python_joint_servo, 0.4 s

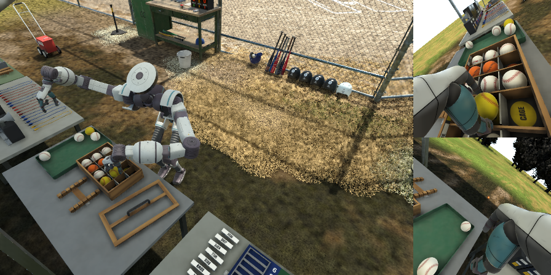R joints 130 97 -52 112 -90 93 -156, 530 -593 340, 1 1 -100, 99 -15 1, 50, tips 21 10 153, 21 106 155, 9 54 93. L joints 122 43 -78 102 105 -66 -28, 723 38 92, 1 0 -100, -9 100 0, 44, tips 21 -15 153, 21 -103 155, 9 -55 78. Torso joints 258. Base. Camera 1503 1026 1355, -69 -27 -67, -35 94 -1
right.servo_j([2.262, 1.688, -0.905, 1.952, -1.566, 1.625, -2.729])
right.gripper.move(0.050)
right.move_thumb(0.021, 0.010, 0.153)
right.move_index(0.021, 0.106, 0.155)
right.move_middle(0.009, 0.054, 0.093)
left.servo_j([2.138, 0.744, -1.355, 1.787, 1.827, -1.158, -0.487])
left.gripper.move(0.044)
left.move_thumb(0.021, -0.015, 0.153)
left.move_index(0.021, -0.103, 0.155)
left.move_middle(0.009, -0.055, 0.078)
torso.move(0.258)
base.move(0.000, 0.000, 0.000)

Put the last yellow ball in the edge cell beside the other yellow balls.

right.servo_j([2.261, 1.689, -0.906, 1.952, -1.565, 1.623, -2.730])
left.servo_j([2.189, 0.731, -1.355, 1.793, 1.853, -1.176, -0.451])
left.gripper.move(0.050)
left.move_thumb(0.022, -0.010, 0.153)
left.move_index(0.021, -0.106, 0.155)
left.move_middle(0.009, -0.054, 0.087)
